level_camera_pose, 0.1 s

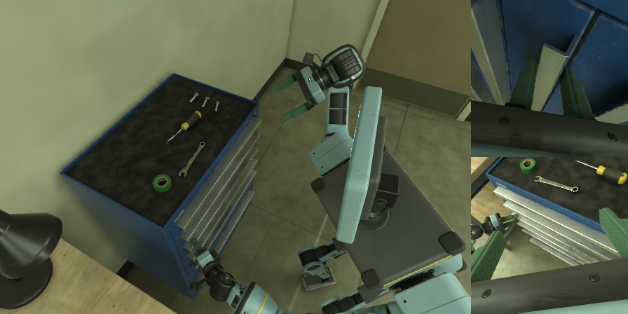R 141 607 712, -82 57 -11, -19 -7 98, 110. L -151 1085 457, -51 28 82, -28 -95 15, 28. Camera 1152, 0 77 63, 100 0 0
R535652428418557489481493598110 L462771364449528582472405515028

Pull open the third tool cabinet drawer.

L465771363449528582472405515000
